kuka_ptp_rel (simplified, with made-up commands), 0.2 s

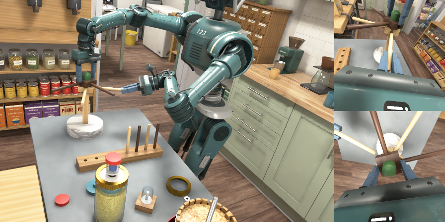R joints 100 -6 -112 41 -66 83 98, 581 13 1064, -1 0 -100, 82 58 -1, 59. L joints 57 28 -100 130 -18 -96 -88, 421 36 1019, 93 -13 -34, -14 -99 0, 11. Torso joints 484. Base. Camera 637 1122 1518, -33 -82 -46, -94 29 16

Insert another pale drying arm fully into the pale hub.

R: GRIP(49.3)
L: PTP_REL {A1 0.27, A2 -0.58, A3 1.21, A4 -1.43, A5 1.47, A6 0.51, A7 0.06}
L: GRIP(0.0)
